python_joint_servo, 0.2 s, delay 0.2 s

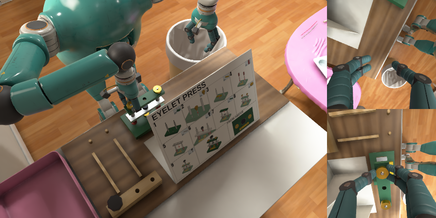R joints 129 65 -73 119 110 -93 -93, 417 -103 170, 0 -1 -100, -100 4 0, 20, tips 0 -19 145, 12 19 147, -12 18 146. L joints 142 92 -83 129 -60 95 -90, 374 232 214, 0 0 -100, -93 -37 0, 46, tips 0 32 145, 12 -31 146, -12 -31 146. Torso joints 341. Base. Camera 834 -287 900, -40 31 -86, 60 80 1
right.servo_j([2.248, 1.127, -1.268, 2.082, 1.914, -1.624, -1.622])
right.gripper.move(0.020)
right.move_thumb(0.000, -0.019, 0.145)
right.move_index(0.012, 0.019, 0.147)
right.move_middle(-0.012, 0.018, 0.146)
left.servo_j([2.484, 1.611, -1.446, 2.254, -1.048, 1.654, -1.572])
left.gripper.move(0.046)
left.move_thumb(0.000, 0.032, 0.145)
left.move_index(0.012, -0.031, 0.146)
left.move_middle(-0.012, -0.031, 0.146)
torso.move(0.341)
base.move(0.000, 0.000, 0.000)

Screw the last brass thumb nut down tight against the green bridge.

right.servo_j([2.312, 1.146, -1.354, 2.089, 1.935, -1.568, -0.735])
right.gripper.move(0.005)
right.move_thumb(0.000, -0.007, 0.141)
right.move_index(0.012, 0.010, 0.144)
right.move_middle(-0.012, 0.010, 0.144)
left.servo_j([2.482, 1.611, -1.448, 2.255, -1.051, 1.651, -1.573])
left.move_thumb(0.000, 0.031, 0.145)
torso.move(0.342)
